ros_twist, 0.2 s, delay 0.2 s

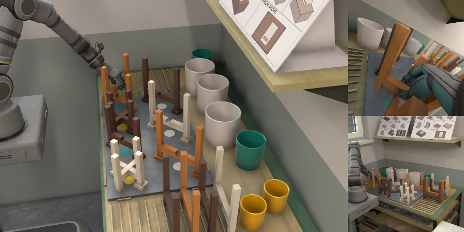R 450 236 120, 23 16 -96, 68 -73 4, 11, tips 13 26 104, 20 50 106, 6 51 105. Base. Camera 412 -1085 929, 16 79 -59, 98 -20 -1

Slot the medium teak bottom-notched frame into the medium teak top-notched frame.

twist: {linear: {x: 0.001, y: -0.001, z: -0.011}, angular: {x: 0.00, y: 0.00, z: 0.00}}
gripper: {position: 0.000}
thumb: {thumb_x: 0.000, thumb_y: 0.000, thumb_z: 0.000}
index: {index_x: 0.000, index_y: 0.000, index_z: 0.000}
middle: {middle_x: 0.000, middle_y: 0.000, middle_z: 0.000}
cmd_vel: {linear: {x: 0.000, y: 0.000}, angular: {z: 0.00}}
